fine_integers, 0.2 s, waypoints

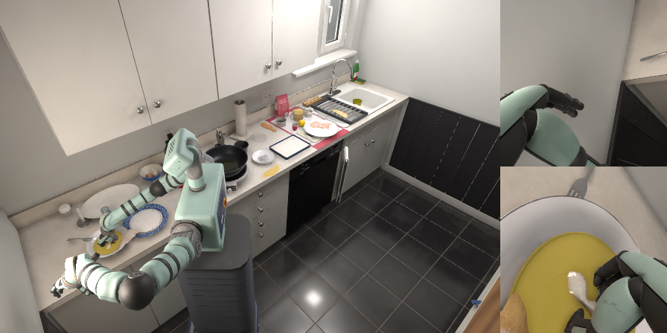R 559 -89 -1, -14 -23 -96, 92 33 -21, 0, tips 15 26 91, 17 38 90, 6 38 53. L 397 363 332, 0 0 -100, -100 0 0, 81, tips 13 10 103, 18 -89 104, 3 -89 105. Base. Camera -276 895 1322, 5 -78 -62, -100 -4 -3
55874,-8886,-149,17642,25494,-4202,0,1464,2611,9100,1690,3835,8960,574,3767,5268,39703,36269,33186,22230,-22183,-27,8060,1278,1031,10332,1779,-8900,10427,344,-8949,10526,0,0,0

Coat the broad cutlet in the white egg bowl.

55549,-9021,-143,16943,24798,-5842,0,1627,3953,8408,1932,2859,8303,572,3771,5263,39700,36261,33196,22231,-22188,-31,8060,1278,1031,10332,1779,-8900,10427,344,-8949,10526,7,8,0
